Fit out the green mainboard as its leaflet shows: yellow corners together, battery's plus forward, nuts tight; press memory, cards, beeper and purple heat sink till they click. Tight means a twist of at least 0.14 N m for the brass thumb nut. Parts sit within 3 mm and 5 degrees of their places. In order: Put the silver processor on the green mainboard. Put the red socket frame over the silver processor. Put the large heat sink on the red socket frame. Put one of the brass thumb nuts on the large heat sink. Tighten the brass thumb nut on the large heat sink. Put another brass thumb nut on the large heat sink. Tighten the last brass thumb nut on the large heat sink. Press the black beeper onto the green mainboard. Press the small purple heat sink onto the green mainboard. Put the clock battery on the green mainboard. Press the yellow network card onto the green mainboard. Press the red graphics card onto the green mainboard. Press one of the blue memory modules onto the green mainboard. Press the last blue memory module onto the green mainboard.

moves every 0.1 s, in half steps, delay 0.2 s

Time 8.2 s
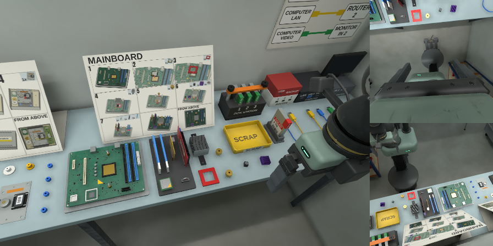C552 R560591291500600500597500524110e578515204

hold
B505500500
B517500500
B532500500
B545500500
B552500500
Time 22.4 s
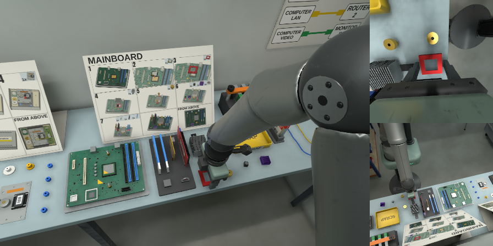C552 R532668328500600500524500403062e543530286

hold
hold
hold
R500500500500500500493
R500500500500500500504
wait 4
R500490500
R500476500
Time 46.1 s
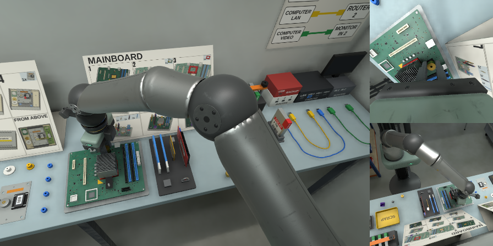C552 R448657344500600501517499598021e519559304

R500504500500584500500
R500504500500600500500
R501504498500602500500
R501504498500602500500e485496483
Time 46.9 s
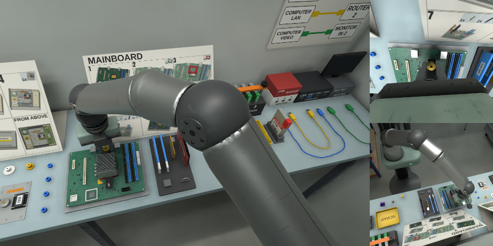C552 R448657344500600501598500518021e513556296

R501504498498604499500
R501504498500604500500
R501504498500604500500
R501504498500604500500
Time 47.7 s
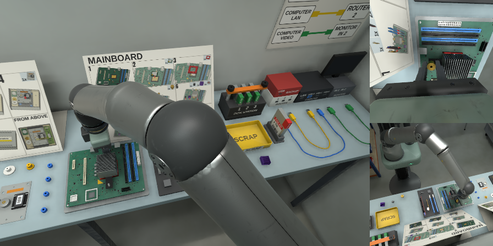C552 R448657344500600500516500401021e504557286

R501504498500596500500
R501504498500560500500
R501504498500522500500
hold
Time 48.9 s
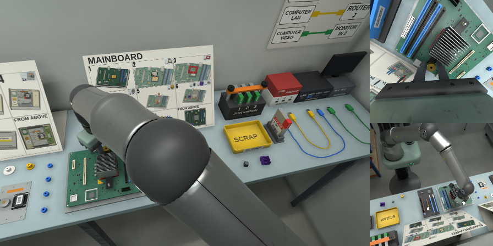C552 R448657344500600500444500417028e500558282

R500498500500420500500
R501498498500402500500
R502500501500396500500
R500500500500396500500
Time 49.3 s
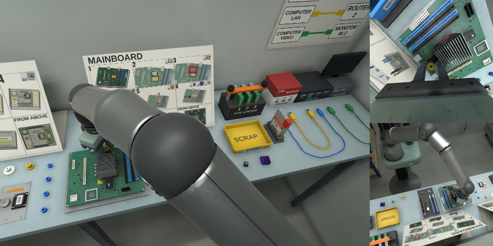C552 R448657344500600500488500401028e503557285

R500500500500396500500
R500500500500394500500e523498530
R500500500500396500500
R499500502500396500500
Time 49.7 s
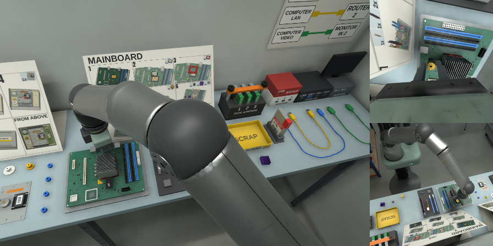C552 R448657344500600500564500423028e508556290

R500500500500396500500
R502500501500396500500
R500500500500396500500
R500502500500396500500
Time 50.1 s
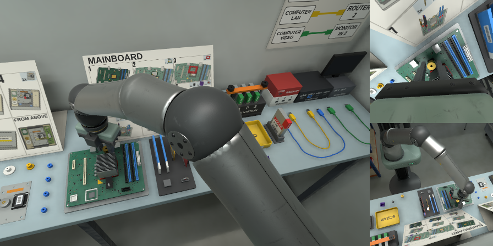C552 R448657344500600500600500493028e512556296

R500500500500396500500
R500500500501396498500
R500500500501396498500
R500500500498396499500
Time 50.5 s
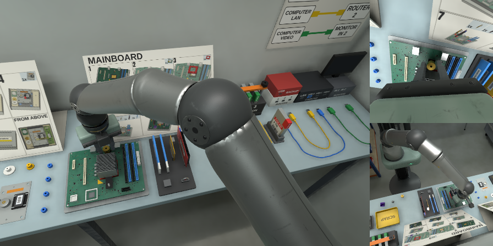C552 R448657344500600500574500568028e516557301

R500500500500396500500
R500500500500396500500
R501500498500396500500
R500502500500396500500
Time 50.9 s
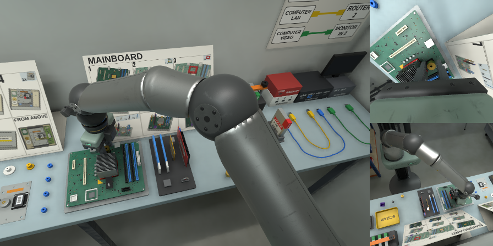C552 R448657344500600500502500600028e520559305

R500500500500396500500e521516526
R500500500500396500500
R502500501500396500500
R498500499500396500500
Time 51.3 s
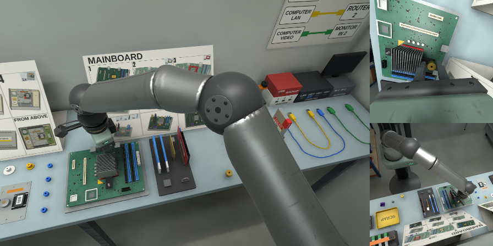C552 R448657344500600500429500570028e524562311

R500500500500396500500
R500502500500396500500
R500500500500396500500
R500500500500396500500
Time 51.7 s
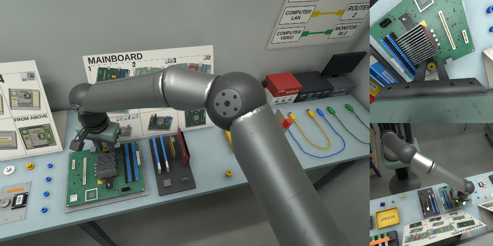C552 R448657344500600500400500497028e527566315

R500500500500396500500
R500500500500420500500e513518516
R500500500500462500500
hold
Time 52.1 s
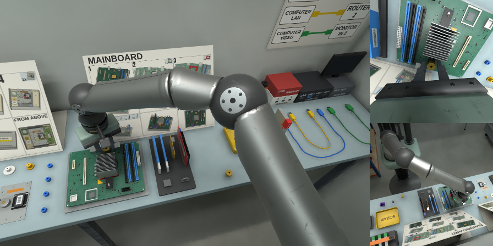C552 R448657344500600500431500427028e530570319

hold
R500502500500502500489
hold
R500500500
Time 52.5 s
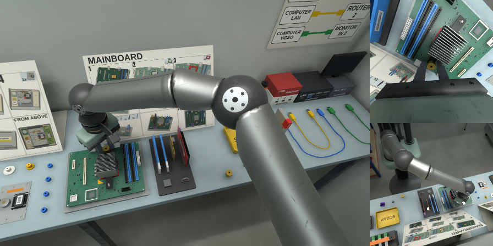C552 R448657344500600500438500421028e530570319

R500500500499500502493
R500500500499508502500
R500500500500546500500
R500500500500584500504
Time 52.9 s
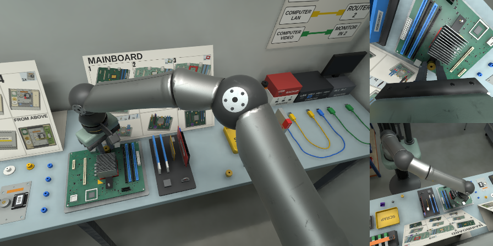C552 R448657344500600500437500422021e530570319

R500500500500602500500
R500500500500604500500
R500500500500606500500
R500500500500606500500
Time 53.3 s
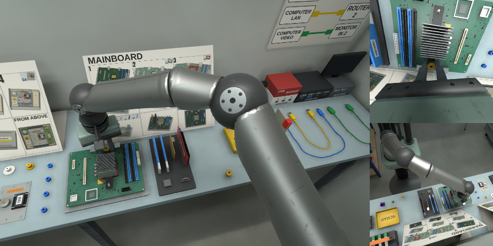C552 R448657344500600500403500475021e528566315

R500500500500604500500
R500500500500604500500e487488484
R500500500500606500500
R502500501500606500500
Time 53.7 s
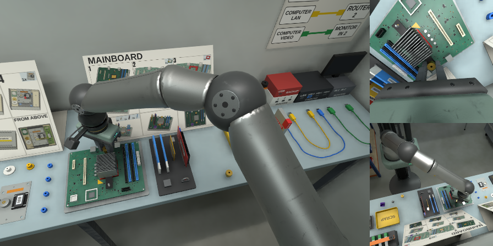C552 R448657344499600500415499553021e524562311

R503500499500604500500
R503500499498604499500
R501500498498606499500
R501500498498606499500
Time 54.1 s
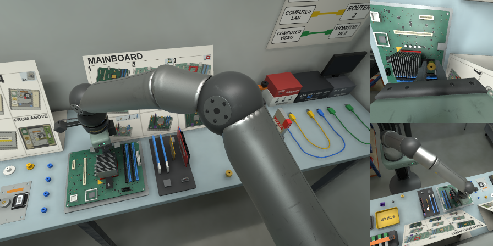C552 R448657344499600500480499598021e521559306

R501500498498604499500
R501500498500604500500
R501500498500606500500
R501500498498606499500
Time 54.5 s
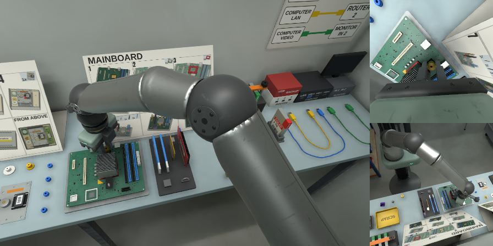C552 R448657344499600500558500582021e516557301

R501500498498606499500
R501500498500604500500
R501500498500604500500e485498483
R501500498500604500500
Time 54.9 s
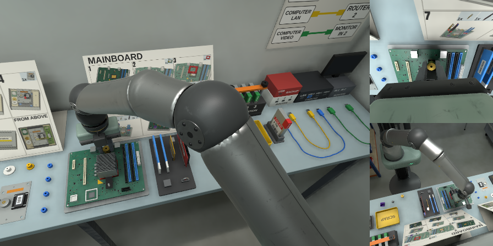C552 R448657344500600500599500513021e512556295

R499500497500604500500
R499500497500606500500
R499500497500606500500
R499500497500604500500
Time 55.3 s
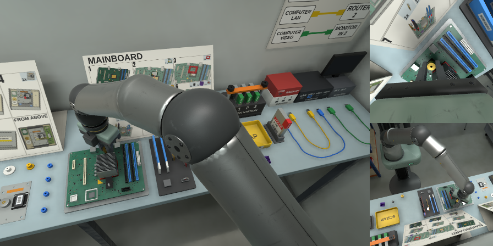C552 R448657344500600501578500437021e508556291

R499500497500604500500
R499500497499604502500
R498500499499606502500
R498500499500598500500
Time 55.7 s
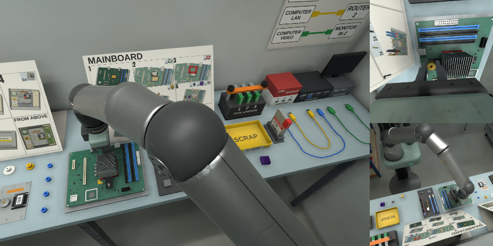C552 R448657344500600500508500400021e504557285

R498500499500560500500
R498500499500520500500
hold
hold
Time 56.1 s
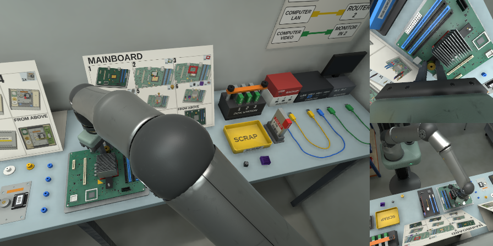C552 R448657344500600500452500412021e501558282

R500500500500498500514
R500500500500498500507
hold
hold
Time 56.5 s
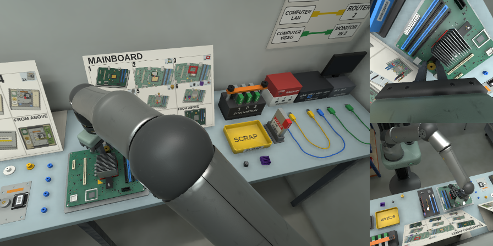C552 R448657344500600500452500412029e501558282

R500500500500492500500
R500500500500478500500
R500500500500452500500
R500500500500420500500
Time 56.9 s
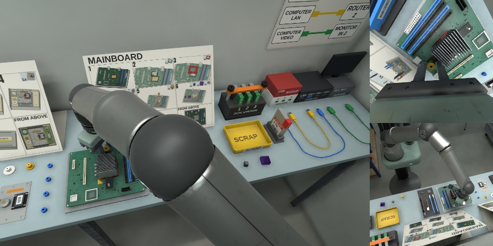C552 R448657344500600500460500409028e501557283

R500500500500402500500
R500500500500398500500
R500500500500398500500
R500500500500398500500
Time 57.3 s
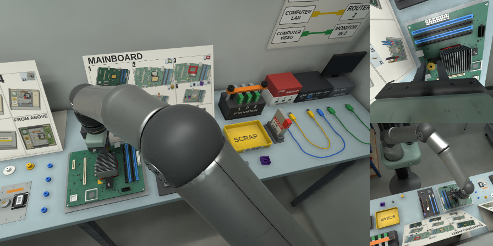C552 R448657344500600500528500404028e505556287

R500500500500398500500
R500500500500398500500
R500500500500398500500
R500500500500398500500
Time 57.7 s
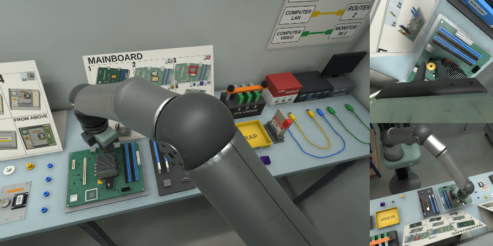C552 R448657344500600500588500452028e509556292

R500500500500398500500
R500500500500398500500e523504527
R500500500500398500500
R502500501500396500500
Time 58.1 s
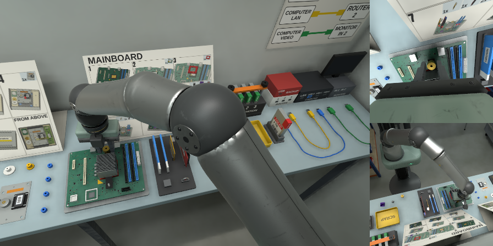C552 R448657344500600500596500529028e514556297

R500500500501396498500
R500500500501398498500
R500500500500398500500
R500500500500398500500
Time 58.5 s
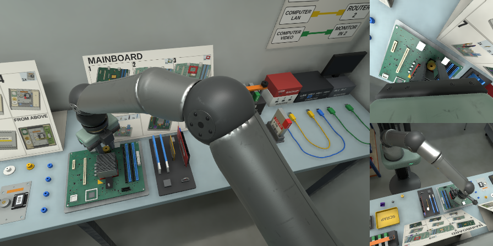C552 R448657344500600501546499589028e518558302

R500500500500398500500
R500500500500396500500
R502502501500398500500
R500502500500398500500
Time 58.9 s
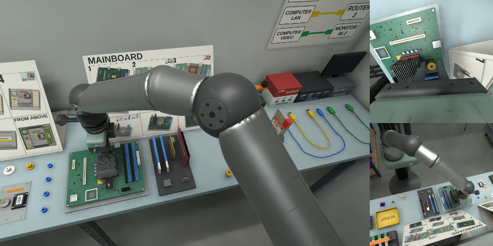C552 R448657344500600500468500595028e522560307

R498500499500398500500e519518525
R500500500500398500500
R502500501500398500500
R500500500500396500500
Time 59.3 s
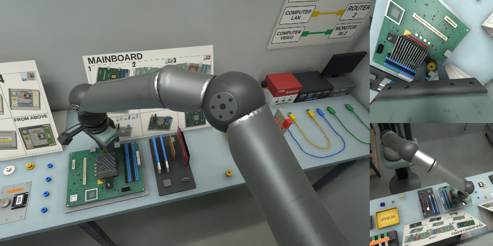C552 R448657344500600500410500544028e526564312

R500500500500398500500
R500500500500398500500
R500500500500398500500
R500500500502398501500
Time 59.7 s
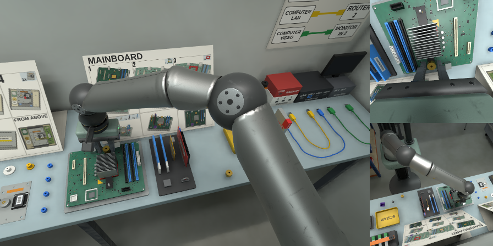C552 R448657344500600500406500466028e528567316

R500500500500420500500
R500500500500462500500
hold
R500500500
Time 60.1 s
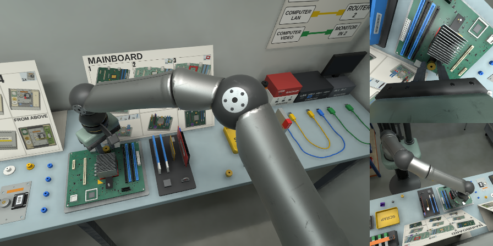C552 R448657344500600500438500421028e530570319

R500500500500502500489
hold
R500500500
R500500500500500500493
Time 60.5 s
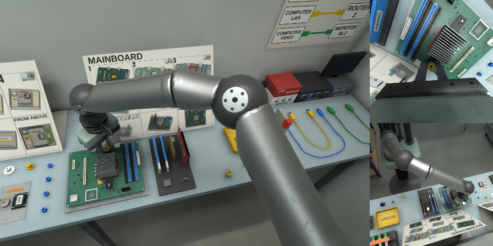C552 R448657344500600500438500422021e530570319

R500500500500508500500
R500500500500544500500e497496498
R500500500500584500504
R500500500500602500500
R500500500500606500500
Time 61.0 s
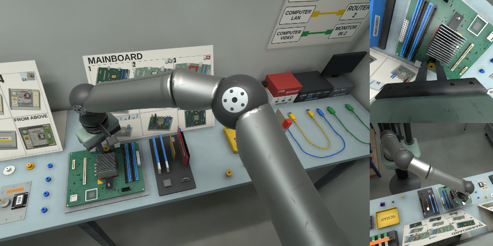C552 R448657344500600500421500439021e529568318

R500500500500606500500
R500500500500604500500
R500500500500604500500
R500500500500606500500
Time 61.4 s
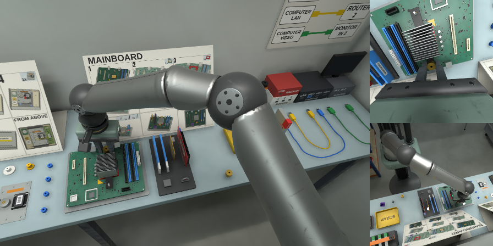C552 R448657344500600500401500515021e526564313

R500500500500606500500e487490484
R500500500500604500500
R501500498500604500500
R501500498500606500500
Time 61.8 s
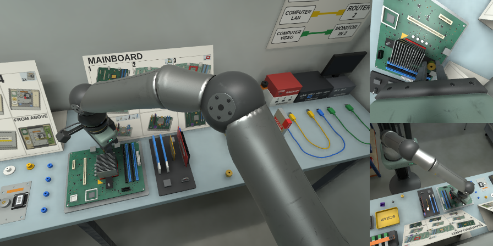C552 R448657344500600500443500582021e523561309

R501500498498606499500
R501500498498604499500
R501500498500604500500
R501500498500606500500
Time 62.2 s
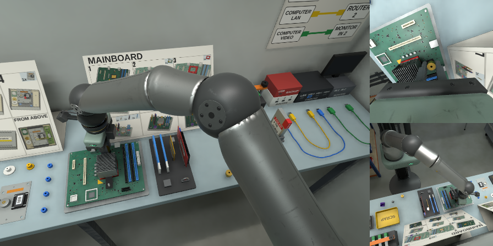C552 R448657344500600500521500598021e519559304

R501500498498606499500
R501500498498604499500
R501500498500604500500
R501500498500606500500
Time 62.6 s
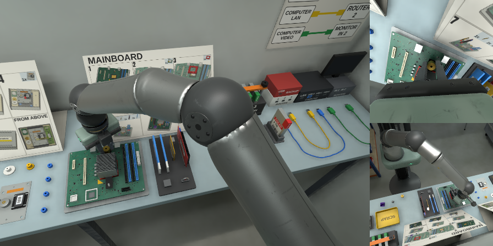C552 R448657344500600500586500552021e514557298

R501500498500606500500
R501500498500606500500
R499500497500604500500
R499500497500604500500
